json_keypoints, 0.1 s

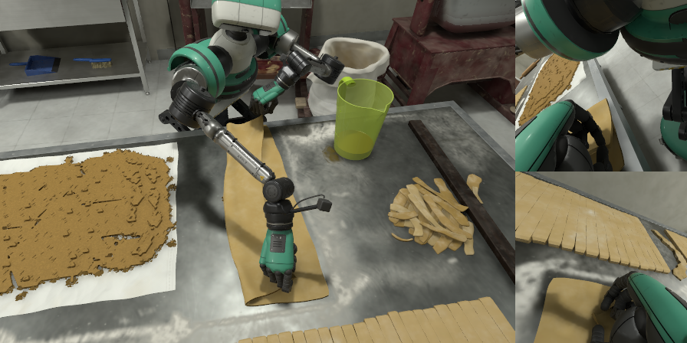R 713 -577 4, 20 8 -98, 37 -93 0, 12, tips 17 26 106, 18 63 108, 7 44 74, -10 40 66, -21 39 59. L 321 -124 48, -3 -8 -100, 67 74 -8, 0, tips 18 -36 107, 19 -51 108, 6 -45 63, -10 -43 56, -22 -42 51. Camera 901 -980 783, -41 59 -70, 82 57 -1
{"right": {"points": [689.6, -586.7, 121.1, 707.3, -562.4, 3.8, 719.1, -592.5, 3.8], "thumb": [17.0, 26.2, 106.4], "index": [17.7, 63.0, 107.9], "middle": [6.5, 44.0, 73.8], "ring": [-9.9, 40.1, 66.1], "little": [-21.2, 39.3, 59.2]}, "left": {"points": [323.8, -114.2, 167.5, 327.4, -117.0, 47.2, 314.0, -131.7, 48.7], "thumb": [18.0, -36.4, 107.2], "index": [19.4, -50.5, 108.3], "middle": [6.3, -44.7, 62.7], "ring": [-9.9, -43.4, 55.5], "little": [-21.9, -41.9, 50.9]}}

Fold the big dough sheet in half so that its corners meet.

{"right": {"points": [687.2, -586.3, 120.4, 705.9, -564.7, 3.1, 715.6, -589.5, 3.2], "thumb": [18.0, 30.2, 106.4], "index": [18.7, 58.0, 107.9], "middle": [6.5, 44.0, 73.9], "ring": [-9.9, 40.0, 66.1], "little": [-21.2, 39.6, 58.6]}, "left": {"points": [323.5, -113.7, 167.9, 327.4, -116.3, 47.5, 313.7, -131.2, 49.1], "thumb": [19.6, -52.6, 96.8], "index": [22.3, -35.3, 96.9], "middle": [6.3, -44.5, 63.3], "ring": [-10.1, -43.7, 55.3], "little": [-21.3, -41.3, 51.2]}}
